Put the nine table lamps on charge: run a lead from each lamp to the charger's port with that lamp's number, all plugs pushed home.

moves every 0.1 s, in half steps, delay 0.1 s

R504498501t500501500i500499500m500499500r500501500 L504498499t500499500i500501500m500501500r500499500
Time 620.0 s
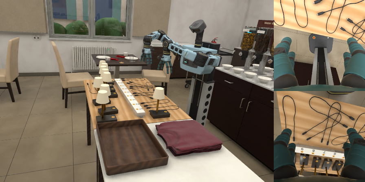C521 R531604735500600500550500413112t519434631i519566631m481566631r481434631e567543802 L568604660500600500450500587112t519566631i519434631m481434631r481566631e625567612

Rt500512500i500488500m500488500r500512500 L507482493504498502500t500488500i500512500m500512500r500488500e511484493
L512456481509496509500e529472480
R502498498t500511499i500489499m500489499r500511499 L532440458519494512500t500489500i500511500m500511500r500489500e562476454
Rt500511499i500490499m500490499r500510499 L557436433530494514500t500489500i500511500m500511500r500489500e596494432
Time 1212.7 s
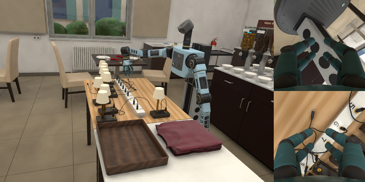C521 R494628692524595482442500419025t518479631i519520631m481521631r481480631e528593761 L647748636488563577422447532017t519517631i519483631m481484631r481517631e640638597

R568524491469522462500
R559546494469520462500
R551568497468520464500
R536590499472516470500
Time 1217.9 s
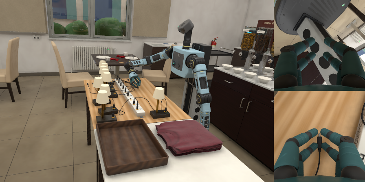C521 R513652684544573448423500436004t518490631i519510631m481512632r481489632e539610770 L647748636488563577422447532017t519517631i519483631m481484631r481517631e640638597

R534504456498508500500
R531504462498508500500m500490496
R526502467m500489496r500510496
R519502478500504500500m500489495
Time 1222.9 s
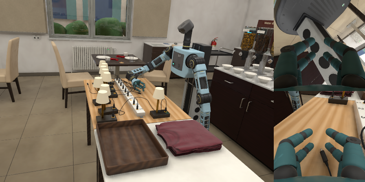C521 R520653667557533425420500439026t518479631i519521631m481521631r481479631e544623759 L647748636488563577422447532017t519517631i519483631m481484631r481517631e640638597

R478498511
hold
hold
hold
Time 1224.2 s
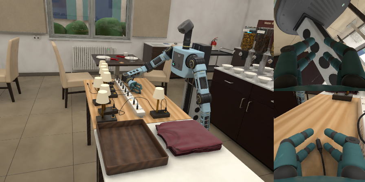C521 R516658669564532430426500433021t519481631i519518631m481518631r481482631e541622752 L647748636488563577422447532017t519517631i519483631m481484631r481517631e640638597

R502502500
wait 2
R502502500
R504504499t500506500i500495500m500494500r500505500
hold
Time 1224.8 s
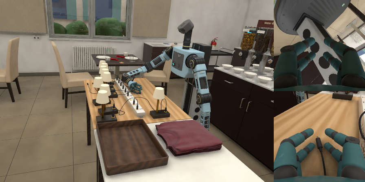C521 R516659669563533430426500433022t519481632i519519631m481519631r481481631e541623752 L647748636488563577422447532017t519517631i519483631m481484631r481517631e640638597

Rt500506500i500495500m500494500r500505500
Rt500506500i500495500m500493500r500505500
Rt500506500i500495500m500493499r500505500
Rt500506500i500495500m500492499r500505500
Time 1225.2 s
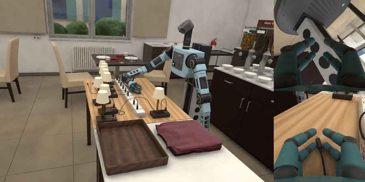C521 R516659668563532430426500433008t519489632i519513631m481514632r481486631e541623752 L647748636488563577422447532017t519517631i519483631m481484631r481517631e640638597

Rt500506500i500495500m500497499r500501500
Ri500495500
R504500502t500496499i500501500m500496498r500503499
R502492502m500495498r500504499
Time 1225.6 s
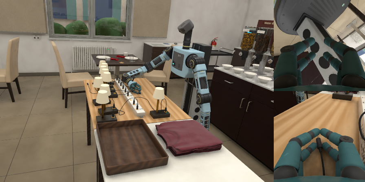C521 R517659668563532430426500433000t519494632i519509632m481514632r481487632e541623752 L647748636488563577422447532017t519517631i519483631m481484631r481517631e640638597

R502478502
R502458502m500494498r500505499e490484517
R502444502m500494498e491482519
R502454502m500493498r500506498e492484515
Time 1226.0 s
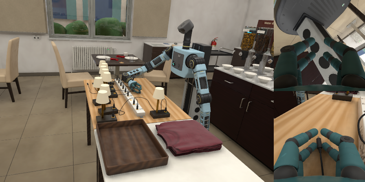C521 R517656669563533430426500433004t519490631i519510631m481513632r481487632e540621754 L647748636488563577422447532017t519517631i519483631m481484631r481517631e640638598

R502472500e495492505
Rm500493498r500507498e498498502
Rm500492497r500508497
hold
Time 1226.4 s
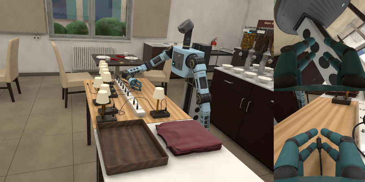C521 R517651668563533430426500433004t519490631i519510631m481512632r481487632e540620755 L647748636488563577422447532017t519517631i519483631m481484631r481517631e640638598

Rr500509497
R502494502502498500500m500491497
R502474502507498507500r500510497
R499450504514496514500r500510496
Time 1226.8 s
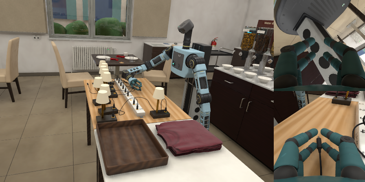C521 R517650669564534431426500433004t519490631i519510631m481512632r481487632e540620755 L647748636488563577422447532017t519517631i519483631m481484631r481517631e640638598

R498428504521492521500m500490496
R495416505527490526500r500511495
R491418505528486530500r500511495
R485426504530482534500m500489496
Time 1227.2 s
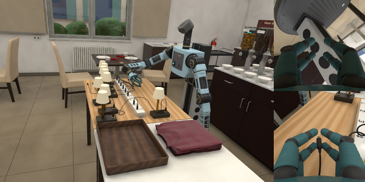C521 R516640669562548438429500430004t519490631i519510631m481512632r481488632e537615757 L647748636488563577422447532017t519517631i519483631m481484631r481517631e640638598

R481438506530480534500r500512495
R475448505530478536500m500488495
R469460504528478536500
R463470503526476536500r500513495
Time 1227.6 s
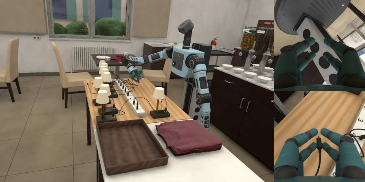C521 R512631670556570456438499421004t519490631i519510631m481512632r481488632e529604753 L647748636488563577422447532017t519517631i519483631m481484631r481517631e640638598

R457478505523474537500m500487495r500513494
R453484504523474537500r500514494
R449490505521474539500m500487494
R445494507521474539500r500514493
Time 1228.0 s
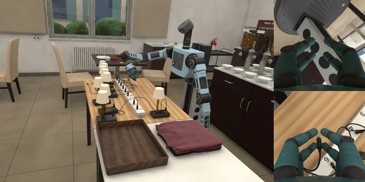C521 R505628671547583471448499414004t519490631i519510631m481512632r481488632e526598747 L647748636488563577422447532017t519517631i519483631m481484631r481517631e640638598

R441500506519472541500m500486494r500515493
R439502506517472541500m500486494
R437504506515472542500
R437504506513472542500m500485494r500516493
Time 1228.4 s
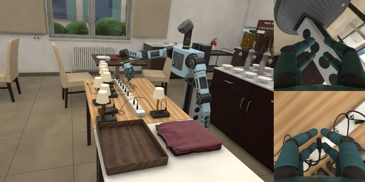C521 R495629672532594486462499407004t519490631i519510631m481512632r481488632e524592741 L647748636488563577422447532017t519517631i519483631m481484631r481517631e640638598

R434506508510472544500
R434506508508472545500m500485493
R434508508508472545500m500484493r500517492e496480498
R433508505506474545500e498480504
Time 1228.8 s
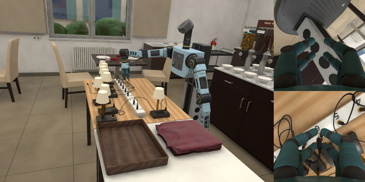C521 R483630674508600496479497402004t519490631i519510631m481512631r481488632e523587737 L647748636488563577422447532017t519517631i519483631m481484631r481517631e640638598

R433510503504474545500e499488508
R433512501500476546500r500518492
R434516499498476546500m500483493
R434524495498476546500
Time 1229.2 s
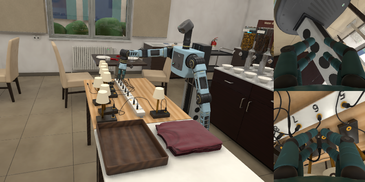C521 R473631674487599498491496400004t519490631i519510631m481512631r481488632e523585738 L647748636488563577422447532017t519517631i519483631m481484631r481517631e640638598

R437538490497478542500m500483492r500519491
R440552484495480536500
R450558481493486523500m500482492
R464558483494488513500r500520491
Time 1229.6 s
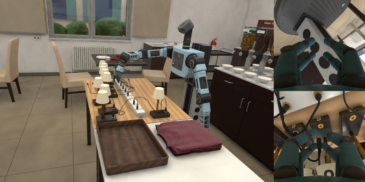C521 R461638672466594493504494400004t519490631i519510631m481511631r481488632e523589739 L647748636488563577422447532017t519517631i519483631m481484631r481517631e640638598

R479542487
hold
Rm500481491r500521490
R500504502498500500500
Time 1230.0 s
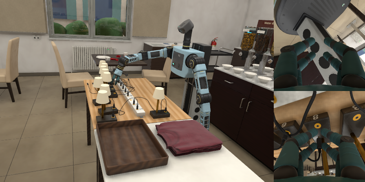C521 R458644670464593491508493401004t519490631i519510631m481511631r481488632e524591737 L647748636488563577422447532017t519517631i519483631m481484631r481517631e640638598

hold
R502500502r500522490
Rm500480491
R504502501
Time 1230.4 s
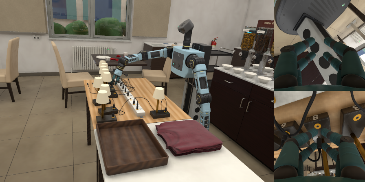C521 R458644670464593490507493401004t519490631i519510631m481512631r481488632e524591737 L647748636488563577422447532017t519517631i519483631m481484631r481517631e640638598

R514516502504500502500r500522489
R524532503505500505500r500523489
R524534503m500479490
R518530504r500523488
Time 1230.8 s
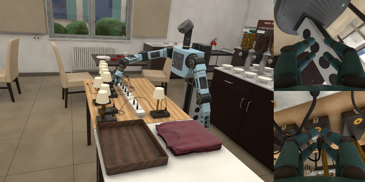C521 R460647670463593492508494400004t519490631i519510631m481512632r481489632e524592737 L647748636488563577422447532017t519517631i519483631m481484631r481517631e640638598

R508520503
R504516502m500478490
R502512500m500478489
R502510500r500524487
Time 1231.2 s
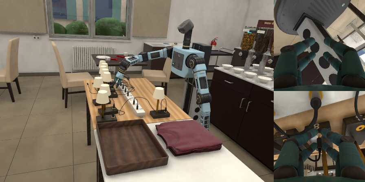C521 R462651670462592493508495400004t519490631i519510631m481512632r481489632e525594738 L647748636488563577422447532017t519517631i519483631m481484631r481517631e640638598

Rm500477489
hold
Rm500477488
Rm500476488
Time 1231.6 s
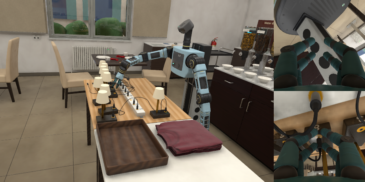C521 R462651670462592493507495400004t519490631i519510631m481512632r481489632e525595738 L647748636488563577422447532017t519517631i519483631m481484631r481517631e640638598

Rr500524487
Rr500524486
Rm500476487r500525486
R500500502497500492500m500475487
R498500504494498483500
R496500503495498479500r500525486
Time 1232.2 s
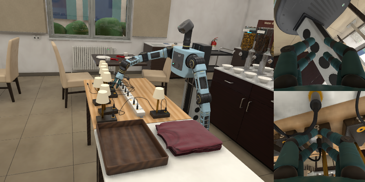C521 R462651670464593492507495400004t519490631i519510631m481512632r481489631e525595738 L647748636488563577422447532017t519517631i519483631m481484631r481517631e640638598

R498502504497498479500
R498506502m500474486
R500508502r500525485
R502512500
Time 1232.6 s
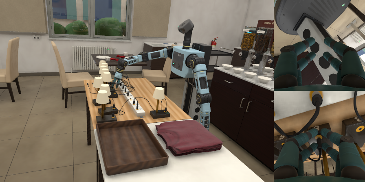C521 R461651671473596490508492401004t519490631i519510631m481512632r481489631e525594735 L647748636488563577422447532017t519517631i519483631m481484631r481517631e640638598

R502514500r500526485
R500516502m500473486
R500516502m500473485
hold
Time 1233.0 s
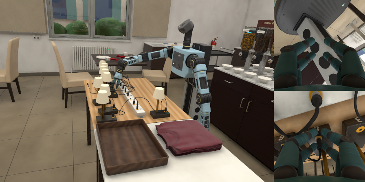C521 R461652670473596490508492401004t519490631i519510631m481511631r481489631e525594734 L647748636488563577422447532017t519517631i519483631m481484631r481517631e640638598

hold
Rm500473485
Rr500527486
Rm500472485
hold
Rr500528485
R502514502m500472484
R502516502
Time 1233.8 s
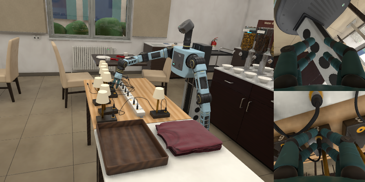C521 R461652670473596490508492401004t519490631i519510631m481511631r481489631e525595734 L647748636488563577422447532017t519517631i519483631m481484631r481517631e640638598

hold
R502518502m500471484r500529485
R500518502
R502514502
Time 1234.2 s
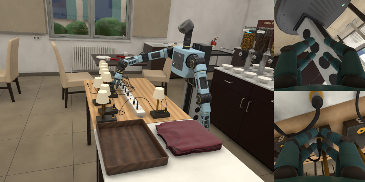C521 R461653670473596490508492401004t519490631i519510631m481511631r481489631e525595734 L647748636488563577422447532017t519517631i519483631m481484631r481517631e640638598

R502516502
hold
R500516502r500530485
R500514502m500470484r500530484
R500508502
R502502502r500531484
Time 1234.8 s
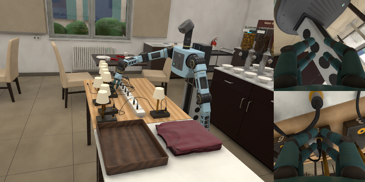C521 R461653670473596490508492401004t519490631i519510631m481511631r481489631e525595734 L647748636488563577422447532017t519517631i519483631m481484631r481517631e640638598

R502498502m500470483
R502496500
R502496500r500531483
Rm500469482r500531482
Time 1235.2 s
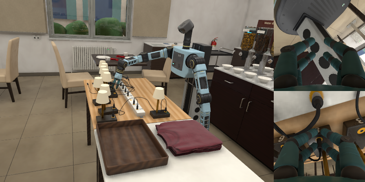C521 R461653671473596490508492401004t519490631i519510631m481512632r481489632e525595734 L647748636488563577422447532017t519517631i519483631m481484631r481517631e640638598

hold
Rm500468482
Rm500468481r500531481
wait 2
R504502501r500531480
R504504501t500494500i500506499m500474482r500526482
Rt500483501i500517500m500485487r500514487
R502504502m500488488r500512488
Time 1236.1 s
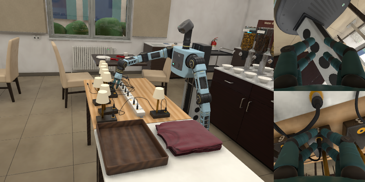C521 R461653670474596490508492401010t519486631i519513631m481511631r481489631e525595734 L647748636488563577422447532017t519517631i519483631m481484631r481517631e640638598

Rt500490500m500491490r500509490
Rt500496500m500493493r500507493
Rt500498499m500496495r500505495
Rm500498498r500502498
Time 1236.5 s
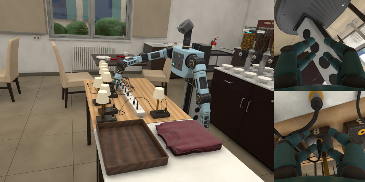C521 R461654670474596490508492401037t519473631i519527631m481512626r481487626e525595734 L647748636488563577422447532017t519517631i519483631m481484631r481517631e640638598

Rm500501500r500499500
Rt500499500m500504502r500497501
R502494502m500506503r500494503
R504486502m500510504r500492503
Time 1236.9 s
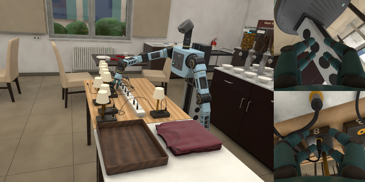C521 R461654670474596490508492401039t519472631i519527631m481513626r481486625e525595734 L647748636488563577422447532017t519517631i519483631m481484631r481517631e640638598

R509464505m500511505r500491504e494480515
R517438508t500500501m500509503r500491503
R524410515501496496500t500501501r500491503
R529392524503490492500t500501500r500492502
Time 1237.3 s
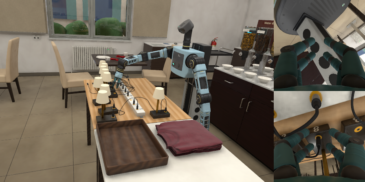C521 R463647671474596490508492401039t519472631i519527631m481525631r481477630e524591738 L647748636488563577422447532017t519517631i519483631m481484631r481517631e640638597

R532392536506480485500
R532406547509470479500t500506500i500494500m500496501r500504501
R529430554510464471500t500505500m500496500r500505500
R526452562512462469500t500505500m500495500r500505500
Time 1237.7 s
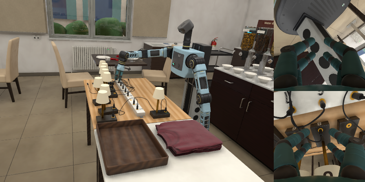C521 R468632676482598491518494402033t519476631i519525631m481525631r481473631e523585743 L647748636488563577422447532017t519517631i519483631m481484631r481517631e640638597

R524470568512462467500t500503499i500496499r500504499
R523480574514462468500t500507498i500490497m500489497r500511497
R524486580516462468500t500501500i500499500m500499500r500502500
R525488586518460468500t500499501i500502501
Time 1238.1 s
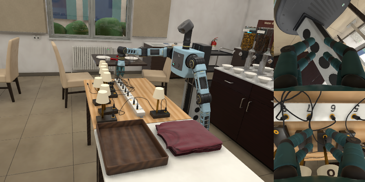C521 R472627687500600495537496407019t519482630i519517630m481518630r481481630e523583745 L647748636488563577422447532017t519517631i519483631m481484631r481517631e640638597

R527490590520460470500t500497501r500497501
R526490594520460470500e501480520
R528490596522460473500i500501500e502470529
R528490598523462475500e504460531
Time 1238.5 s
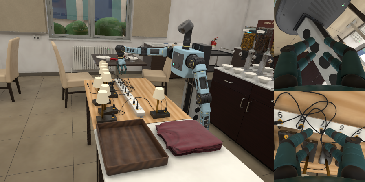C521 R476625701516599507555497417025t519479631i519521631m481520631r481479631e523580749 L647748636488563577422447532017t519517631i519483631m481484631r481517631e640638598

R527490600523462475500e504458529
R527490600525462475500e506458529
R526492598525460477500e508458529
R526492594527460479500e509458527
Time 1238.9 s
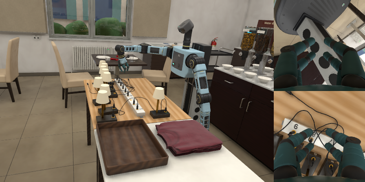C521 R480624716525594523571499430025t519479631i519521631m481520631r481479631e524574755 L647748636488563577422447532017t519517631i519483631m481484631r481517631e640638598

R526492592529460480500e511458526
R527492590529462482500e511454524
R527494588531462482500e513454522
R525496584530462484500e514456520
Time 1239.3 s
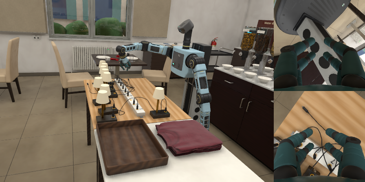C521 R484623731527586542585500447025t519479631i519521631m481521631r481479631e526567759 L647748636488563577422447532017t519517631i519483631m481484631r481517631e640638598

R524498582532462484500e514466520
R522500578532462486500
R521504573534462488500
R519508571534462490500
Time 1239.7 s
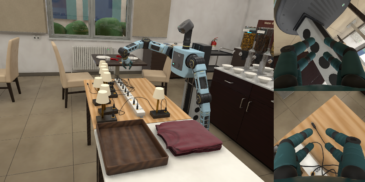C521 R488622744523576561594500465026t519479631i519521631m481521631r481479631e528562763 L647748636488563577422447532017t519517631i519483631m481484631r481517631e640638598

R516514565536462490500
R514520560535464492500
R513530554537464495500
R510542550537464497500
